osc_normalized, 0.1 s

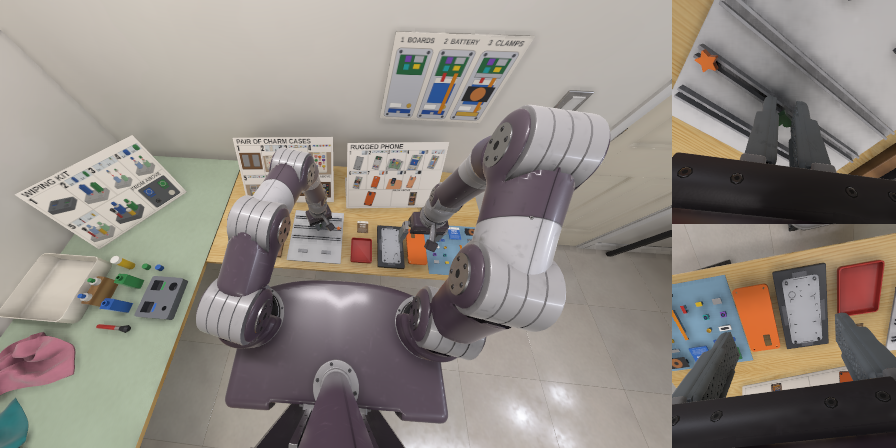R 336 -242 1050, 0 0 -100, 0 100 0, 94. L 471 99 845, 1 0 -100, -45 89 -1, 16. Base. Camera 9 2 1711, 48 3 -88, 6 -100 0

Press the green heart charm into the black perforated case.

[0.000, 0.000, 0.000, 0.000, 0.000, 0.000, -1.00, -0.040, 0.093, 0.025, -0.001, -0.002, -0.053, 1.00, 0.000, 0.000, 0.000]
